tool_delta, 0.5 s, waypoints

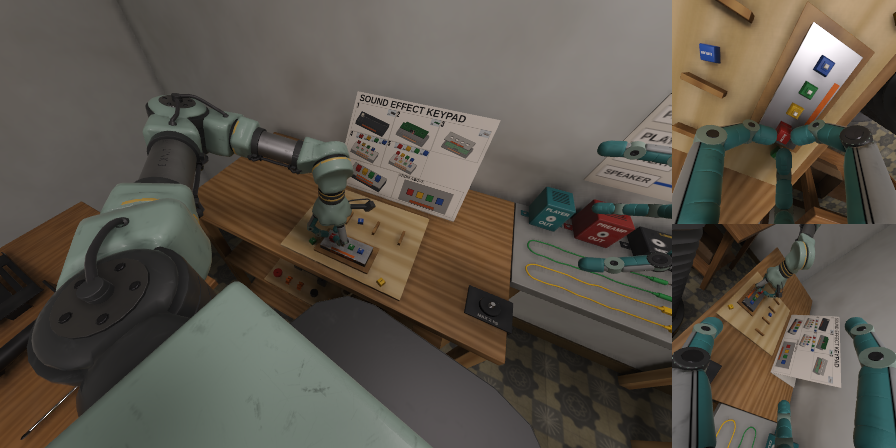R 358 229 220, -66 49 57, 42 -40 82, 142, tips 0 -82 147, 71 41 147, -71 41 147. L -10 518 396, 0 100 1, 52 1 -86, 19, tips 0 17 132, 15 -9 133, -15 -9 132. Base. Camera 570, 0 76 65, 100 0 0

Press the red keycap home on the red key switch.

R500500500 L500500497500500500489t500496500i495503499m506503499 B500500500
